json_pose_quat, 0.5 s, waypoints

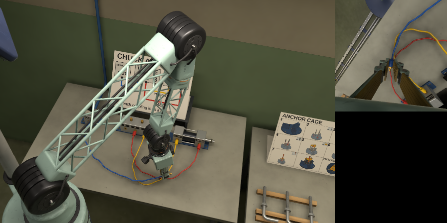R 546 -11 78, 14 -4 -99, 29 96 0, 15. Base. Camera -17 -640 1563, 42 48 -77, 79 -61 5
{"arm": {"position": [0.546, -0.011, 0.078], "rotation": [0.073, 0.148, 0.986, -0.010], "gripper": 0.015}, "base": [0.000, 0.000, 0.000]}

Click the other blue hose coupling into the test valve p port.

{"arm": {"position": [0.525, 0.104, 0.109], "rotation": [0.069, -0.034, 0.997, 0.004], "gripper": 0.000}}
